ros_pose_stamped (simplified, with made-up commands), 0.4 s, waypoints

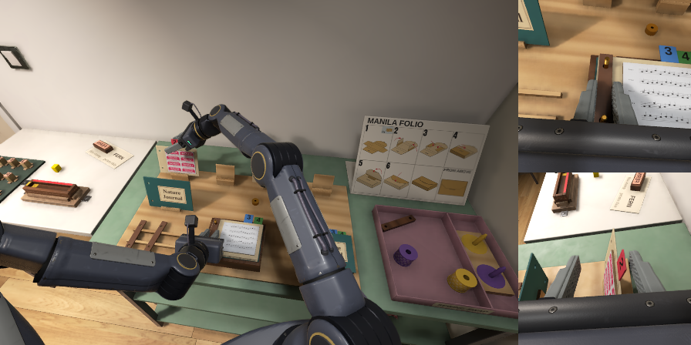R 785 -34 171, 43 74 -52, 84 -53 -7, 59. L 443 -60 83, 67 -42 -61, -53 -85 0, 18. Base. Camera 48 -33 713, 64 -29 -71, -41 -91 0
right_pose: {position: {x: 0.7848, y: -0.0340, z: 0.1709}, orientation: {x: -0.773, y: -0.406, z: -0.412, w: 0.261}}
right_gripper: {position: 0.0589}
left_pose: {position: {x: 0.4431, y: -0.0604, z: 0.0831}, orientation: {x: 0.863, y: -0.249, z: 0.421, w: 0.123}}
left_gripper: {position: 0.0178}
base: {forward: 0.0000, left: 0.0000, turn_left: 0.000}

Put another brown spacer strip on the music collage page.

right_pose: {position: {x: 0.7851, y: -0.0343, z: 0.1711}, orientation: {x: -0.773, y: -0.411, z: -0.409, w: 0.260}}
right_gripper: {position: 0.0189}
left_pose: {position: {x: 0.4432, y: -0.0604, z: 0.0831}, orientation: {x: 0.862, y: -0.253, z: 0.421, w: 0.125}}
left_gripper: {position: 0.0218}
base: {forward: 0.0000, left: -0.0001, turn_left: 0.000}
